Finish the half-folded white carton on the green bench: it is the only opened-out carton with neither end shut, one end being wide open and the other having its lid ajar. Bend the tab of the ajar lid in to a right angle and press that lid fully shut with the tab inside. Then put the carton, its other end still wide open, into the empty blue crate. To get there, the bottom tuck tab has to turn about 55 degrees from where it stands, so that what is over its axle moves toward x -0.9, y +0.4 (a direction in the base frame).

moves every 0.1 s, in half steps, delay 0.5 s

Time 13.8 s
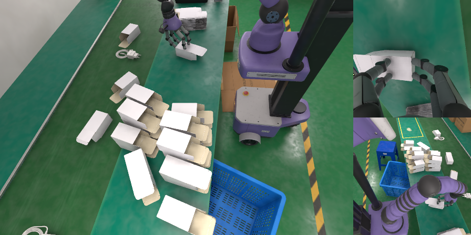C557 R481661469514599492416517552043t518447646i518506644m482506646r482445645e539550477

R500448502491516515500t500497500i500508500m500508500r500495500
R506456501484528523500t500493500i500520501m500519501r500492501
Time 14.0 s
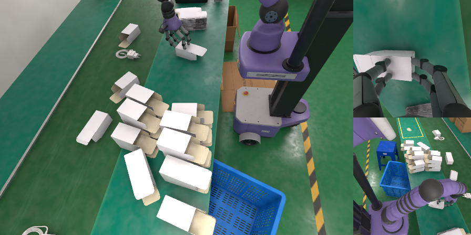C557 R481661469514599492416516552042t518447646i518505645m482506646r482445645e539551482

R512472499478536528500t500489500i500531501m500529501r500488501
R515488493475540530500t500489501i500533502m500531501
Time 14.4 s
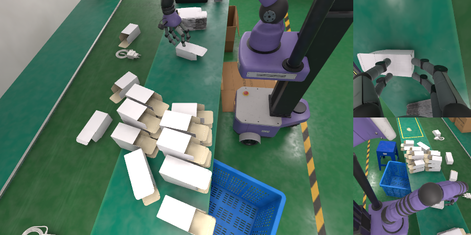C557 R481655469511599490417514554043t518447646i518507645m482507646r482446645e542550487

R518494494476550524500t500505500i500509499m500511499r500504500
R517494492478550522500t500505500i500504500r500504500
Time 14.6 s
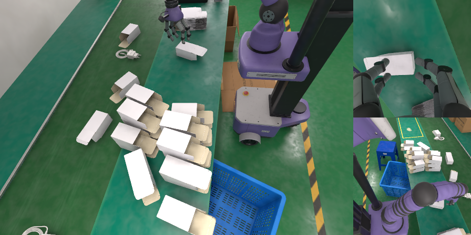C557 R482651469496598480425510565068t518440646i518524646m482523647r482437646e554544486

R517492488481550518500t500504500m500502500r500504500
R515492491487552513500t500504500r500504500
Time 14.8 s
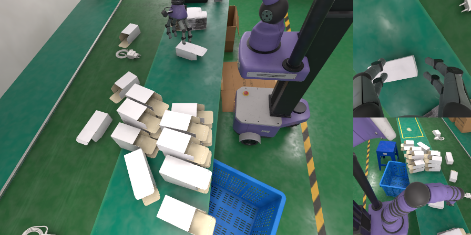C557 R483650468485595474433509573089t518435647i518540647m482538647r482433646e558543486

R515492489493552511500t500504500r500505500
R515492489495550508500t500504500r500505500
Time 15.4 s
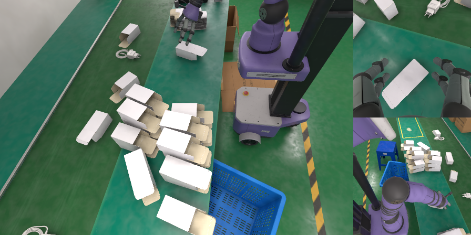C557 R488647465446582479485516598094t518443647i518553647m482553646r482440646e578535474

R513492487520548504500
R511494489518542502500
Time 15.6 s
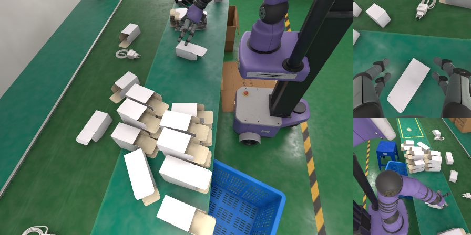C557 R489647465442580486499517599092t518445647i518553647m482553646r482443646e580535469

R507494493512528503500
R502496498506510501500
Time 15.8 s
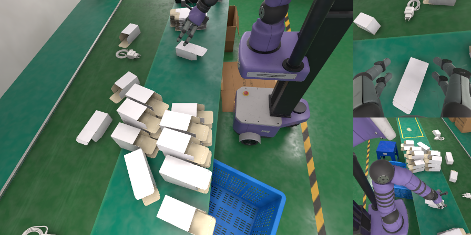C557 R491646464440580502521512597090t518447647i518553647m482553646r482445646e583535453

hold
R500500500
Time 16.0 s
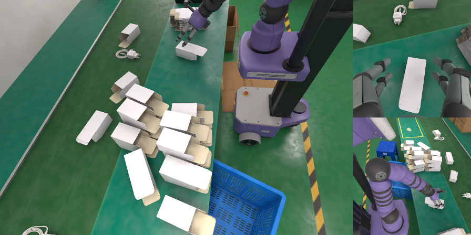C557 R493645462442578524543504590090t518447647i518553647m482553646r482446646e586536449

hold
R500500500
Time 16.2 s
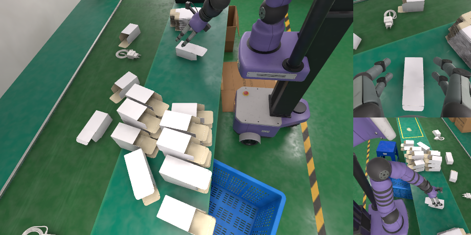C557 R493645462444576533552501585090t518447647i518553647m482553646r482446646e585536448

hold
Re501500510
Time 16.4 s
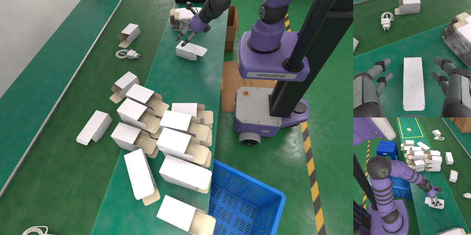C557 R494644462445575536554500584090t518447647i518553647m482553646r482446646e585536446

hold
R500498500e502504526
Re503506534
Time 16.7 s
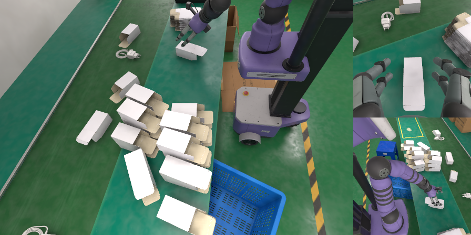C557 R494644461445575536554500584090t518447647i518553647m482553646r482446646e585536446

Re504510528
Re511514513
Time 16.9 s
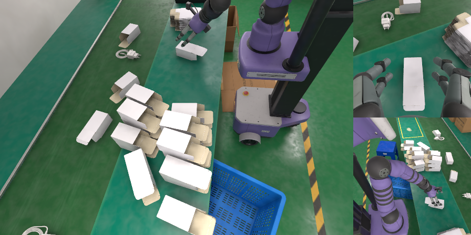C557 R494644462445575536554500584090t518447647i518553647m482553646r482446646e585536445

R500500500e518518494
Re525522482
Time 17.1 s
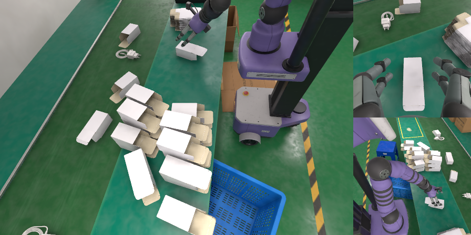C557 R494644462445575536554500584090t518447647i518553647m482553646r482446646e585537447

Re528526481
R500498500e527528488
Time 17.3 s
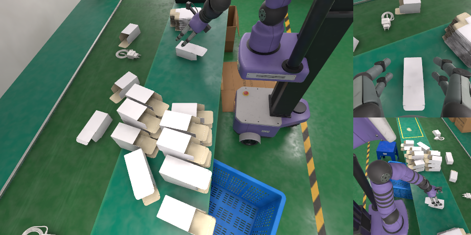C557 R494644462445575535554500584090t518447647i518553647m482553646r482446646e585538452

Re527530490
Re526532494
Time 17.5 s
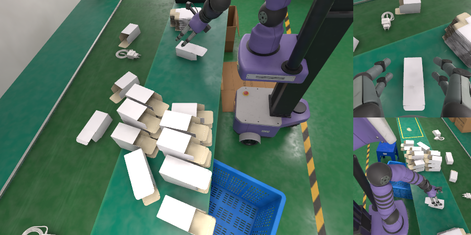C557 R494644462445575535554500584090t518447647i518553647m482553646r482446646e587540452

Re526534496
Re526536498
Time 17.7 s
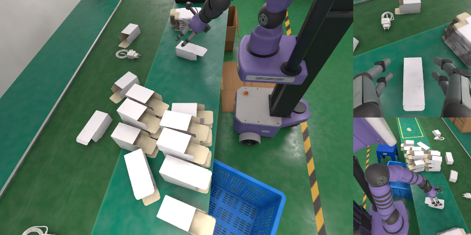C557 R494644462445575535554500584090t518447647i518553647m482553646r482446646e589541450

Re524538500
Re524540500
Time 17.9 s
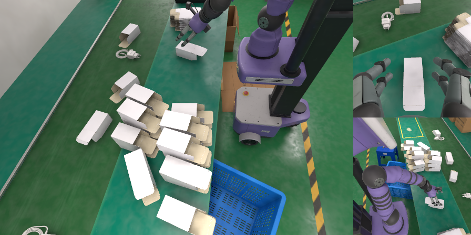C557 R493644461444575535554500584090t518447647i518553647m482553646r482446646e592544449

Re524540500
Re522542502
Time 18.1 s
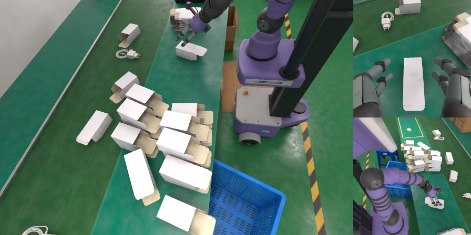C557 R494644462445575535554500584090t518447647i518553647m482553646r482446646e595548448

Re520542502
Re518542502
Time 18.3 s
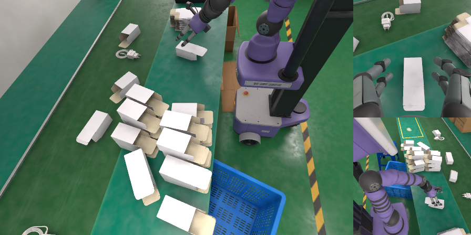C557 R494644462444575535554500584090t518447647i518553647m482553646r482446646e597552448

Re516542503
Re514542503
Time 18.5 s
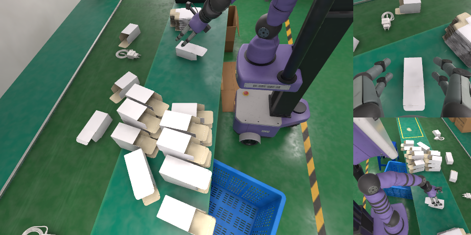C557 R494644462444575535554500584090t518447647i518553647m482553646r482446646e601558448

Re514542503
Re512542503
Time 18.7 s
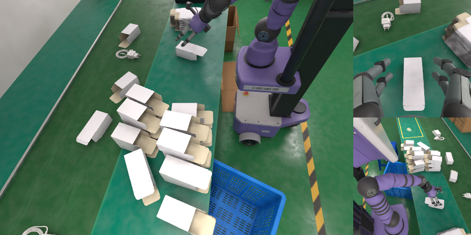C557 R494644462445575535554500584090t518447647i518553647m482553646r482446646e603560448

Re510542503
Re510542503
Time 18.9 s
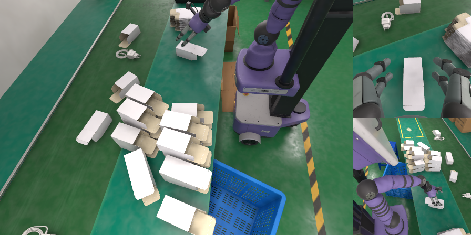C557 R494644461444575535554500584090t518447647i518553647m482553646r482446646e605565449

Re508542501
R500498500e506542501
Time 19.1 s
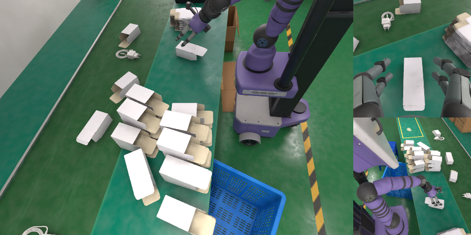C557 R494644462445575535554500584090t518447647i518553647m482553646r482446646e606570449

Re506542501
Re504542502
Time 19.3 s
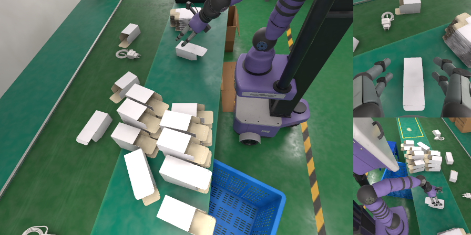C557 R494644462444575535554500584090t518447647i518553647m482553646r482446646e608577449

Re502542504
Re502542504
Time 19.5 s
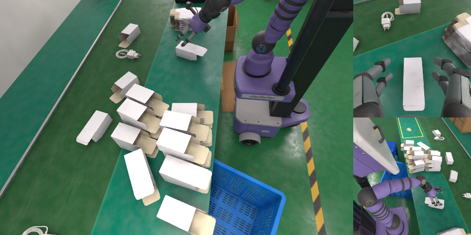C557 R494644462445575535554500584090t518447647i518553647m482553646r482446646e609579450

Re500542502
Re500540502
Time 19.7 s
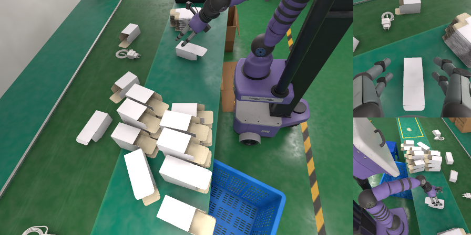C557 R494644462445575535554500584090t518447647i518553647m482553646r482446646e610586450

Re498538502
Re496538502
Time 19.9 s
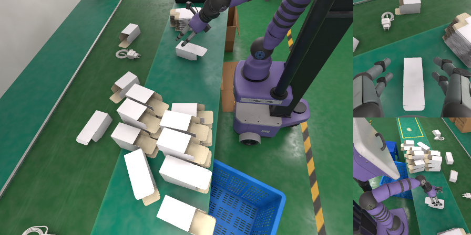C557 R494644462444575535554500584090t518447647i518553647m482553646r482446646e611591450

Re496538502
Re496538502
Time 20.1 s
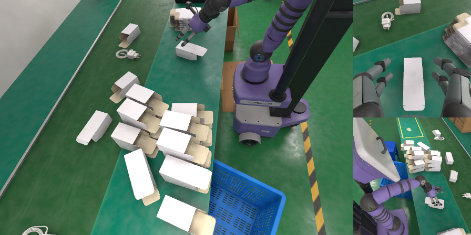C557 R494644461444575535554500584090t518447647i518553647m482553646r482446646e611593450

Re494538503
Re494538503
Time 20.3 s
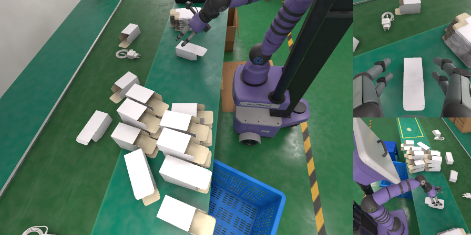C557 R494644462444575535554500584090t518447647i518553647m482553646r482446646e611600451

Re492538505
Re492538505
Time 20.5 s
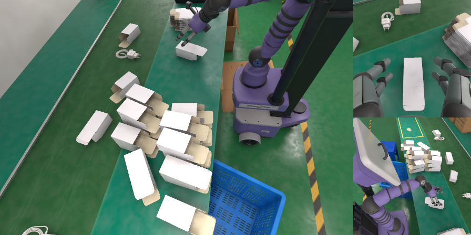C557 R494644462445575535554500584090t518447647i518553647m482553646r482446646e611602451

R500502500e490538503
Re490536503
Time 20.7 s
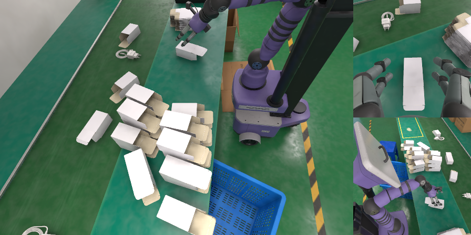C557 R494644462445575535554500584090t518447647i518553647m482553646r482446646e610606451

Re490530503
Re492526503
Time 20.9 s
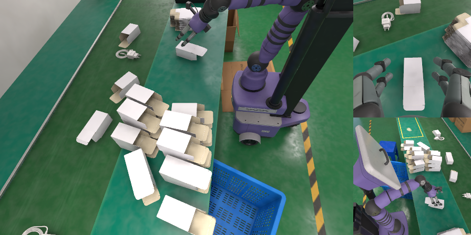C557 R494644461444575535554500584090t518447647i518553647m482553646r482446646e609610452

Re492522503
Re492520503
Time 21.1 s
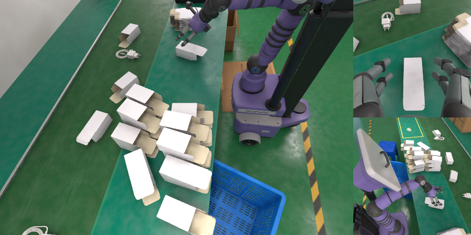C557 R494644462444575535554500584090t518447647i518553647m482553646r482446646e609614452

Re492518503
Re494516501
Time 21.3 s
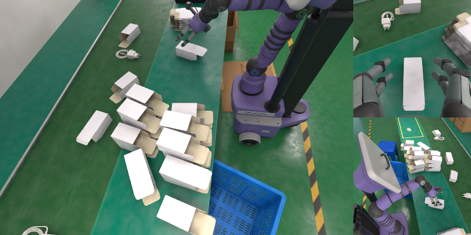C557 R494644461445575535554500584090t518447647i518553647m482553646r482446646e608619452

Re494514501
hold
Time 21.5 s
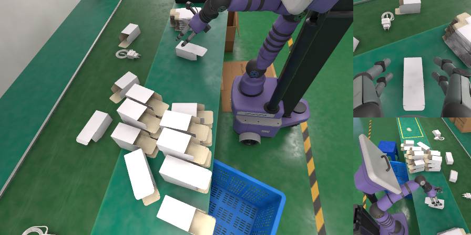C557 R494644461444575535554500584090t518447647i518553647m482553646r482446646e607621453

R500502500e496510502
Re496510502
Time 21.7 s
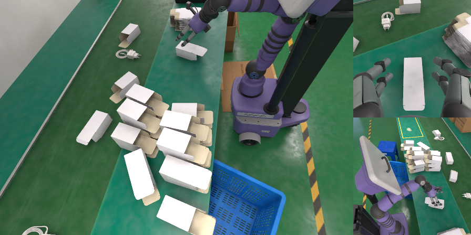C557 R494644461445575535554500584090t518447647i518553647m482553646r482446646e605625453

hold
hold
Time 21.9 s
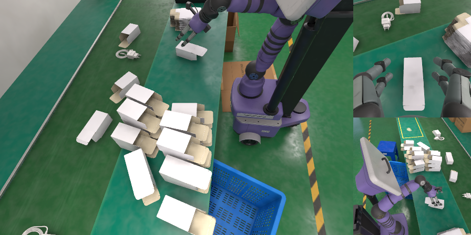C557 R494644461444575535554500584090t518447647i518553647m482553646r482446646e605626453

hold
hold
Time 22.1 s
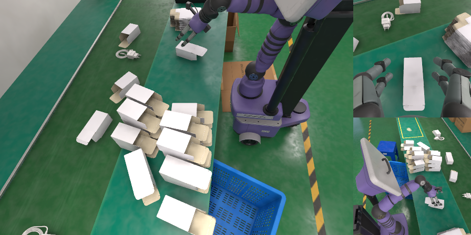C557 R494644461445575535554500584090t518447647i518553647m482553646r482446646e605627453

hold
R504502500502502500500
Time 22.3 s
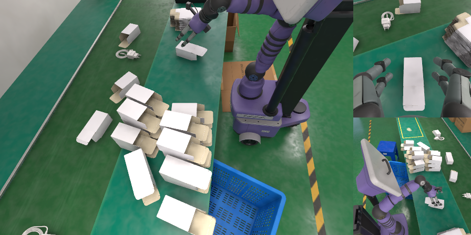C557 R494644461445575536554500584090t518447647i518553647m482553646r482446646e604628454

R508506499e506502503
R512508499504502500500e509502509
R514508501506504499500e511502511
R516510501506506501500e511500513
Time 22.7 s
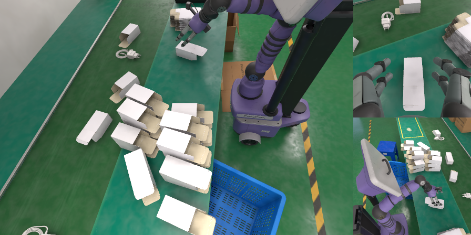C557 R494644461445575536554500584090t518447647i518553647m482553646r482446646e604628454

R518512500508506501500e514500517
R520510500508504501500e514502519
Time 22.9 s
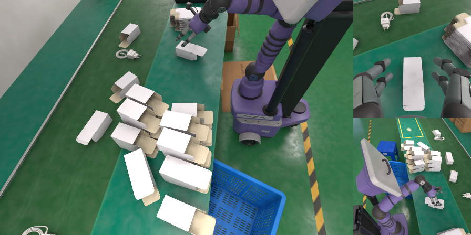C557 R494645461445575537555499584090t518447647i518553647m482553646r482446646e604628454

R520510500508506503500e514502523
R520512502510506505500e514502527
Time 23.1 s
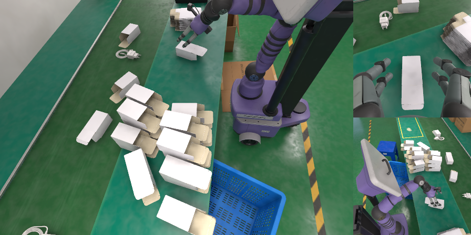C557 R495646461445574538555498583090t518447647i518553647m482553646r482446646e605628455

R520510502513504507500e515502529
R520508502513504509500e513502531
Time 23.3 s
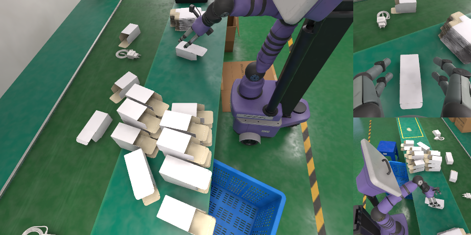C557 R497647462446573541557496582090t518447647i518553647m482553646r482446646e607628456

R516508501511504511500e509502535
R512506501511502511500e505502538
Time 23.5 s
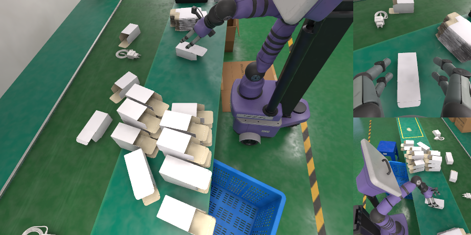C557 R500648462446571545559494581090t518447647i518553647m482553646r482446646e608628458

R512504499513500513500e501502538
R510504497511500515500e499502540
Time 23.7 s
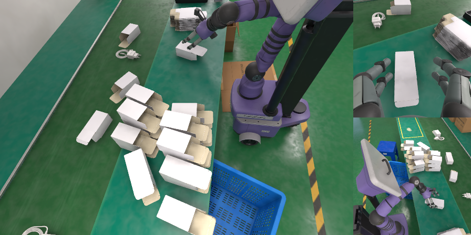C557 R502649462445568549560492579090t518447647i518553647m482553646r482446646e610629461

R506502495509498515500e495502539
R503502494509496515500e493502539
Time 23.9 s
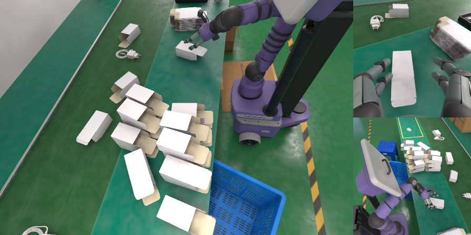C557 R504650462443563553562490578090t518447647i518553647m482553646r482446646e612629464

R501502492510494517500e491504537
R499500488508494517500e489504535
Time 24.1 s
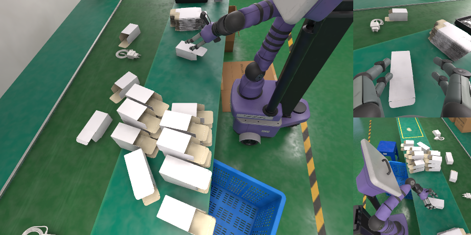C557 R505650463441558556563490577090t518447647i518553647m482553646r482446646e612629468

R499500486506494518500e485502533
R499500486505492516500e484502529
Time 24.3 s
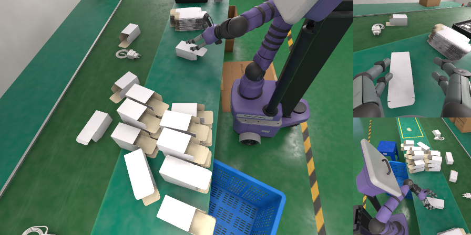C557 R506650462437552558563491577090t518447647i518553647m482553646r482446646e612629473

R499500486503492514500e486502525
R497500486503492514500e486502521
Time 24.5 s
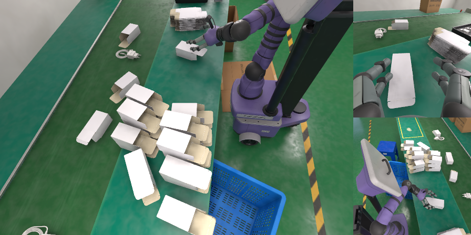C557 R506650461433546558562492578090t518447647i518553647m482553646r482446646e611630477

R497500486503494512500e486502519
R499500488501494510500e487502515
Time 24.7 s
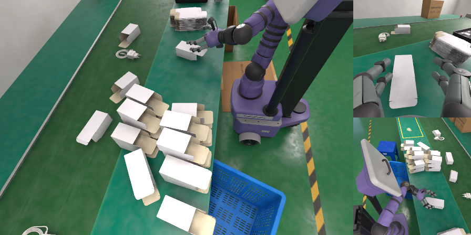C557 R506650460428538558560494579090t518447647i518553647m482553646r482446646e609630483

R499500492501496506500e491502511
R499500494500496504500e495502506
